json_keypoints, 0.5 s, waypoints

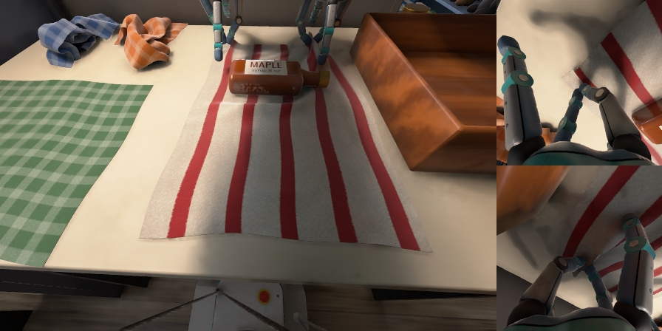R 616 -119 27, 6 0 -100, 0 100 0, 0, tips 0 3 120, 76 0 121, 0 16 121, -84 0 118. L 615 79 28, 7 -1 -100, 1 -100 1, 0, tips 0 9 126, 92 0 112, 0 0 126, -94 0 111. Base. Head 3 54. Camera 149 3 211, 58 3 -81, 5 -100 0
{"right": {"points": [609.0, -118.9, 146.4, 615.8, -128.8, 26.6, 615.8, -108.8, 26.6], "thumb": [0.0, 2.9, 119.9], "index": [75.9, 0.0, 121.4], "middle": [0.0, 15.9, 121.3], "ring": [-83.6, 0.0, 118.4]}, "left": {"points": [607.4, 79.7, 148.0, 615.4, 68.8, 28.3, 615.2, 88.8, 28.1], "thumb": [0.0, 9.1, 125.7], "index": [92.2, 0.0, 112.1], "middle": [0.0, -0.4, 125.6], "ring": [-94.1, 0.0, 110.5]}, "base": [0.0, 0.0, 0.000], "head": [0.051, 0.951]}

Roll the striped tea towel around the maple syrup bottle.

{"right": {"points": [601.7, -116.5, 172.9, 606.1, -126.5, 53.0, 606.3, -106.5, 53.0], "thumb": [0.0, 19.2, 106.6], "index": [75.5, 0.0, 121.2], "middle": [0.0, -11.8, 102.8], "ring": [-84.6, 0.0, 118.1]}, "left": {"points": [601.1, 78.6, 174.8, 606.3, 67.3, 55.0, 606.0, 87.3, 54.8], "thumb": [0.0, 2.7, 123.8], "index": [93.3, 0.0, 112.0], "middle": [0.0, -0.9, 125.1], "ring": [-92.2, 0.0, 111.4]}, "base": [-0.1, 0.0, 0.000]}
